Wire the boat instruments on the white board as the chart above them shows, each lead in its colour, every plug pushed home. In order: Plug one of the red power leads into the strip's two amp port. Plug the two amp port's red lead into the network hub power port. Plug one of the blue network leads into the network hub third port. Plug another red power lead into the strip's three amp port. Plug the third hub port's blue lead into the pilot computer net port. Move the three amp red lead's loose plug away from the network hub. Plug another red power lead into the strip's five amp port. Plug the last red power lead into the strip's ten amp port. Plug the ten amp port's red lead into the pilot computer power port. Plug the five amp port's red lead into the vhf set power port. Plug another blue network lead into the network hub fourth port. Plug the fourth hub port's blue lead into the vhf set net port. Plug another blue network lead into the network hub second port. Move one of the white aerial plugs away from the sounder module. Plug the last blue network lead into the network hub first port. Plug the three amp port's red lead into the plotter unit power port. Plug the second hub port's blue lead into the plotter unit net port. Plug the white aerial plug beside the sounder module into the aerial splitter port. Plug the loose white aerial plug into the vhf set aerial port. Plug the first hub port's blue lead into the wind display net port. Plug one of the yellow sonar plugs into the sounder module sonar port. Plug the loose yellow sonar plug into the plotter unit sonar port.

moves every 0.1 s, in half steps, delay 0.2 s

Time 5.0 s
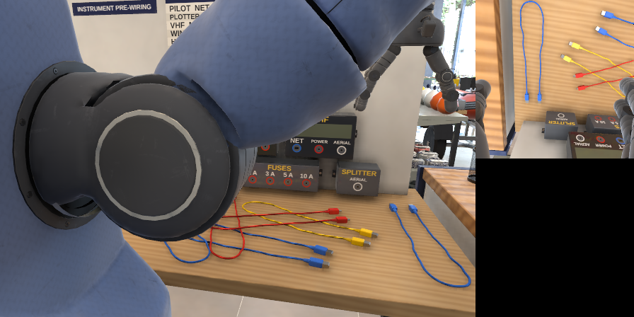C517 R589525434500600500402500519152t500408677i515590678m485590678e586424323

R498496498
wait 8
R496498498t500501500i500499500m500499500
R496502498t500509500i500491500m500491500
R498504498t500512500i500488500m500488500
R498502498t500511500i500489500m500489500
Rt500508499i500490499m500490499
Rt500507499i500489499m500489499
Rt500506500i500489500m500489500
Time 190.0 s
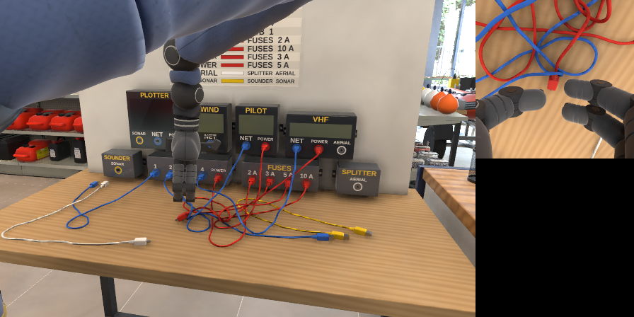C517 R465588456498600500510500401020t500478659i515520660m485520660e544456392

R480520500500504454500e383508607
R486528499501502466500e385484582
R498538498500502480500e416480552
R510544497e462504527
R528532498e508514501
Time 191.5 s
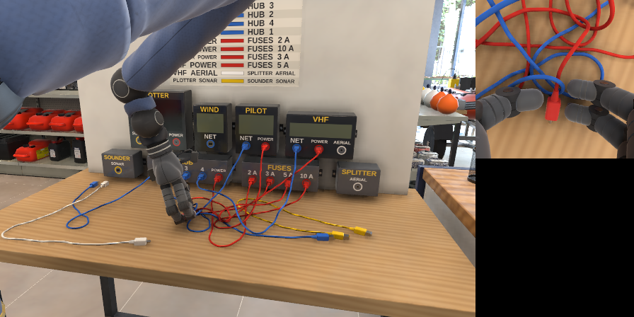C517 R467601457535594499506496400024t500476659i515523660m485523660e513454420

hold
hold
hold
R492500501t500507500i500495500m500495500
R488504501502500502500
R488506499i500495500m500495500
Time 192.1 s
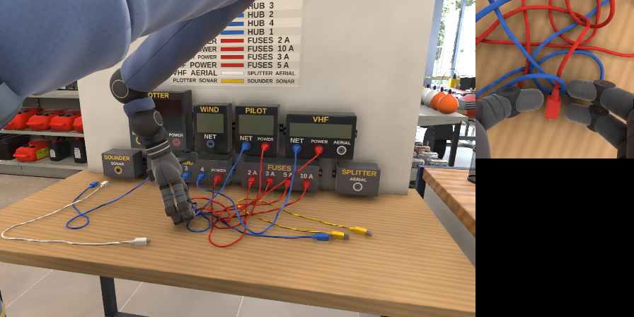C517 R467601457535594499506497400024t500476659i515523660m485523660e513455420

R490504499t500503500i500495500m500495500
R492502499500502500500t500498500i500495500m500498500
Ri500494500m500500499
Ri500494499
Ri500494499m500501500
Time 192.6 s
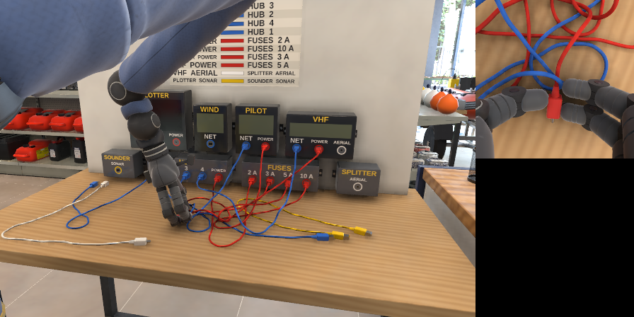C517 R464603457534594499505497400013t500481659i515517661m485517660e512456421

Ri500494499
Ri500494499
Ri500494499
Ri500494499
Ri500493499
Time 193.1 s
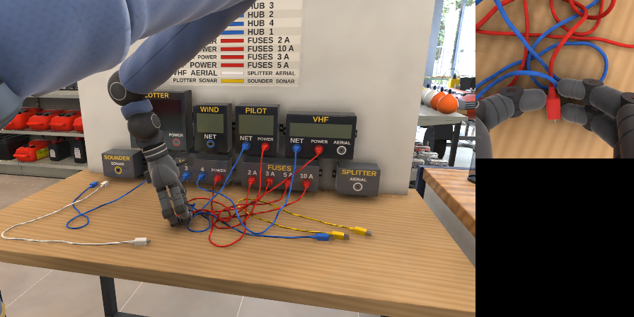C517 R464603457534594499505497400013t500479659i515511661m485518660e512456421

Rt500505497i500496497m500497498
Rt500513494i500491494m500491496
Rt500519490i500486490m500486493
Rt500518490i500485490m500485493
Rm500486493
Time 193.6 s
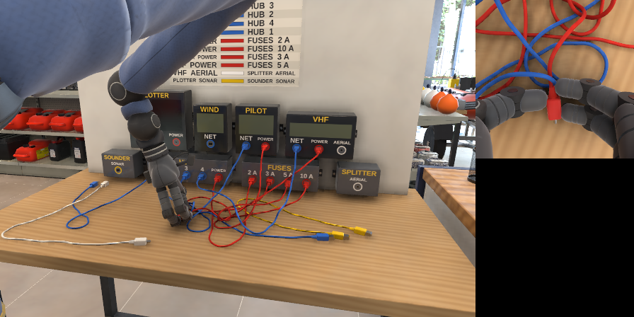C517 R464603457534594499505497400009t500482658i515509661m485517660e512456421

Rt500513493i500488493m500489495
Rt500512494i500489493
hold
Rm500489495
hold
hold
